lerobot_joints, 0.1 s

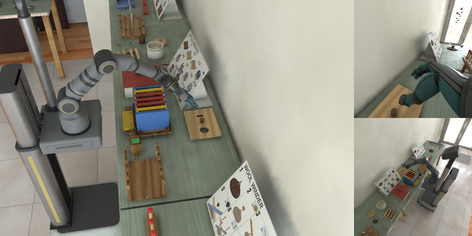R joints 0 40 18 91 93 -49 -10, 651 24 193, 68 10 -73, 14 -99 0, 58, tips 13 5 105, 18 75 106, 3 76 105. Torso joints 584. Base. Camera 351 -1287 1350, 12 72 -69, 99 -16 0
{"j1.pos": -0.5, "j2.pos": 39.6, "j3.pos": 17.6, "j4.pos": 90.5, "j5.pos": 93.1, "j6.pos": -49.1, "j7.pos": -9.9, "grip.pos": 72, "thumb_x.pos": 12.6, "thumb_y.pos": 5.5, "thumb_z.pos": 104.9, "index_x.pos": 17.6, "index_y.pos": 75.3, "index_z.pos": 105.6, "middle_x.pos": 3.5, "middle_y.pos": 76.3, "middle_z.pos": 105.3, "t1.pos": 584.3, "forward.pos": 0.0, "left.pos": 0.0, "turn_left.pos": 0.0}

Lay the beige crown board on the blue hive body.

{"j1.pos": 2.1, "j2.pos": 40.2, "j3.pos": 15.6, "j4.pos": 93.6, "j5.pos": 81.1, "j6.pos": -35.8, "j7.pos": -7.0, "grip.pos": 55, "thumb_x.pos": 12.6, "thumb_y.pos": 9.5, "thumb_z.pos": 104.9, "index_x.pos": 17.6, "index_y.pos": 66.3, "index_z.pos": 105.7, "middle_x.pos": 3.5, "middle_y.pos": 66.3, "middle_z.pos": 105.3, "t1.pos": 584.3, "forward.pos": 0.1, "left.pos": 0.0, "turn_left.pos": 0.0}
